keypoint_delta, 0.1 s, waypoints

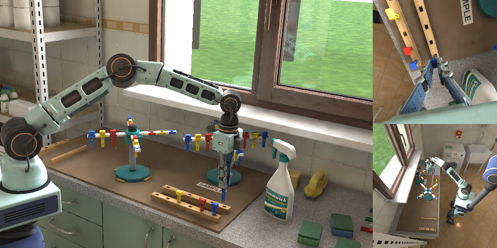R 154 667 1337, 0 100 1, 57 -1 82, 13. Base. Camera 1695, 1 33 94, 100 -4 0

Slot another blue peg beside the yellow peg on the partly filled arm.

R471458511503500513492500489 B500500500
